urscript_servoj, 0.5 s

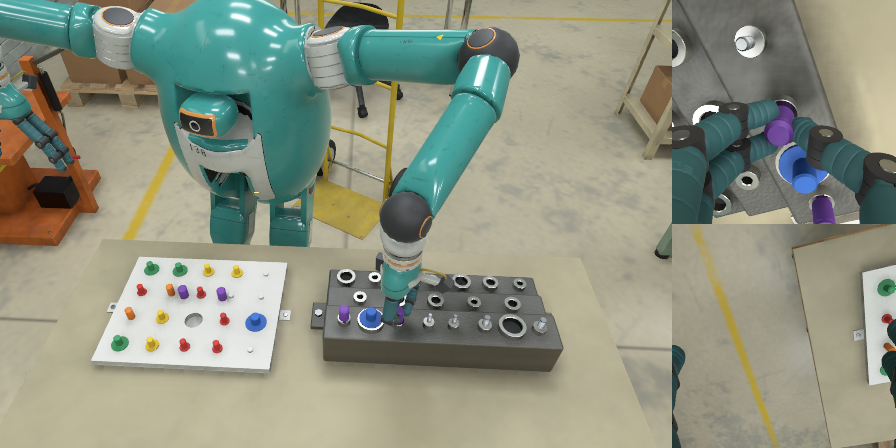R joints 95 93 -61 127 113 -95 -32, 340 -285 276, 0 0 -100, 0 100 0, 126, tips 0 -75 146, 12 74 147, -12 74 147. L joints 109 91 -116 101 -76 67 9, 421 439 118, -5 3 -100, 96 -26 -6, 6, tips 0 12 145, 12 -12 146, -12 -10 146. Torso joints 470. Base. Camera 960 456 830, -71 -17 -69, -23 97 0
servoj([1.6614, 1.6311, -1.0620, 2.2237, 1.9672, -1.6570, -0.5507]) # right
rq_move(0) # right
set_thumb([0.000, -0.075, 0.146]) # right
set_index([0.012, 0.074, 0.147]) # right
set_middle([-0.012, 0.074, 0.147]) # right
servoj([1.9093, 1.5907, -2.0267, 1.7648, -1.3201, 1.1752, 0.1619]) # left
rq_move(243) # left
set_thumb([0.000, 0.012, 0.145]) # left
set_index([0.012, -0.012, 0.146]) # left
set_middle([-0.012, -0.010, 0.146]) # left
set_torso([0.470])
set_base([0.000, 0.000, 0.0000])

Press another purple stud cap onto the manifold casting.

servoj([1.6637, 1.6279, -1.0614, 2.2214, 1.9672, -1.6594, -0.5488]) # right
servoj([1.8851, 1.5794, -2.0291, 1.7578, -1.3264, 1.1467, 0.1623]) # left
rq_move(255) # left
set_thumb([0.000, -0.002, 0.138]) # left
set_index([0.012, 0.001, 0.141]) # left
set_middle([-0.012, 0.000, 0.142]) # left
set_base([0.000, 0.000, 0.0001])
